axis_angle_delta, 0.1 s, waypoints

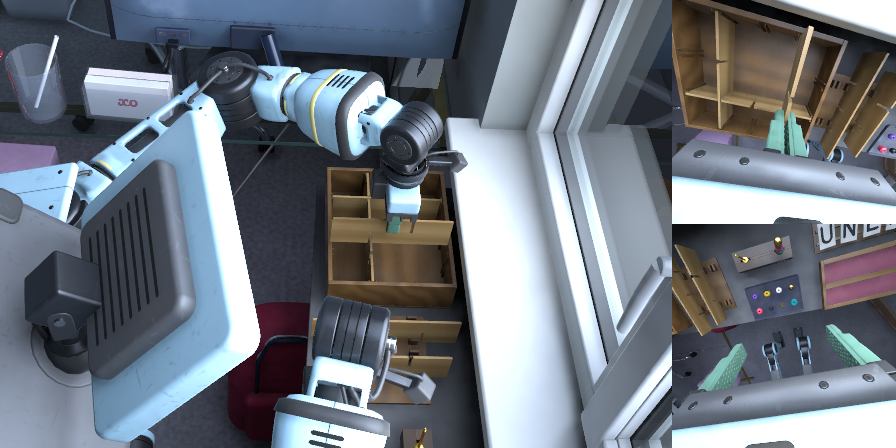R 495 -63 259, 0 0 -100, 0 -100 0, 110. L 597 341 140, -1 -1 -100, 1 -100 1, 3. Base. Camera 422 -515 1228, 6 61 -79, 100 -1 7

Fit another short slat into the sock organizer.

left position: 0.4 5.5 -0.5; rotation: -0.03 -0.99 -0.14 0.6; gripper: 0.0
base: 0.0 0.0 0.0
